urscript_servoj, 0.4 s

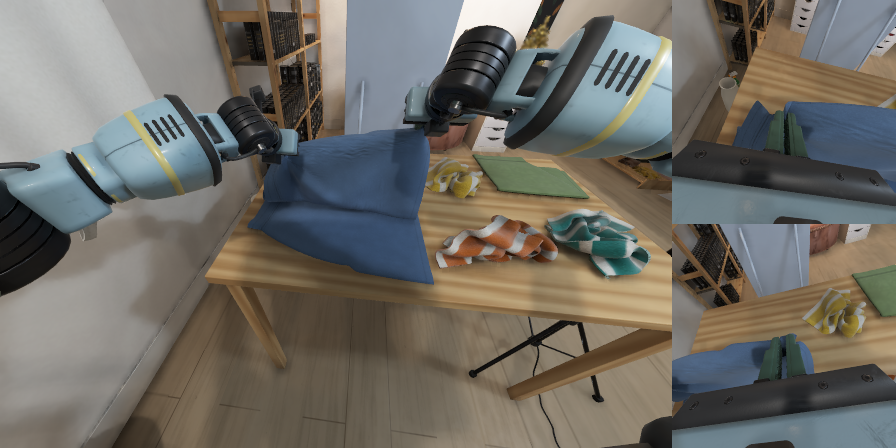R joints 138 40 -90 95 -130 77 70, 708 -245 545, 81 -17 -56, -20 -98 0, 8. L joints 127 17 -90 68 -128 52 51, 791 65 461, 80 -18 -57, -23 -97 -1, 4. Torso joints 310. Base. Head -6 43. Camera 226 -8 716, 73 -7 -68, -10 -100 0
servoj([2.4077, 0.7006, -1.5751, 1.6596, -2.2648, 1.3377, 1.2236]) # right
rq_move(236) # right
servoj([2.2126, 0.2978, -1.5629, 1.1819, -2.2353, 0.8995, 0.8935]) # left
rq_move(246) # left
set_torso([0.310])
set_base([0.000, 0.000, 0.0000])
set_head([-0.0991, 0.7494])

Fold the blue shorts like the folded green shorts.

servoj([2.3568, 0.6910, -1.6363, 1.6224, -2.5763, 1.1894, 1.3554]) # right
rq_move(242) # right
servoj([2.1354, 0.2306, -1.5513, 1.0422, -2.5804, 0.6826, 1.0822]) # left
rq_move(255) # left
